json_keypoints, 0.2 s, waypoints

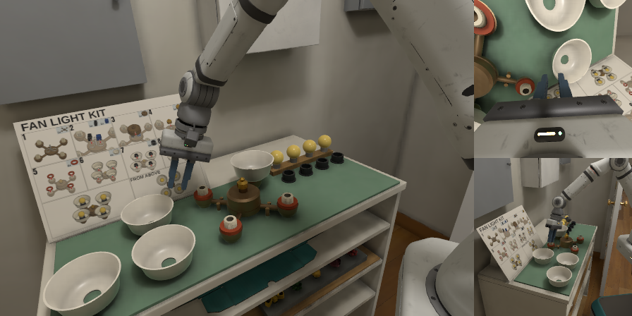R 643 -10 110, 25 26 -93, 65 67 36, 20. Base. Camera 216 378 429, 49 -76 -43, -85 -52 -7
{"arm": {"points": [612.7, -40.6, 222.5, 629.5, -23.4, 103.2, 655.8, 3.5, 117.6]}, "base": [0.0, 0.0, 0.000]}

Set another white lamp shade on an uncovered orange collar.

{"arm": {"points": [617.0, -34.0, 206.5, 634.3, -16.2, 87.4, 660.6, 10.6, 102.0]}, "base": [-0.9, 0.0, -0.001]}
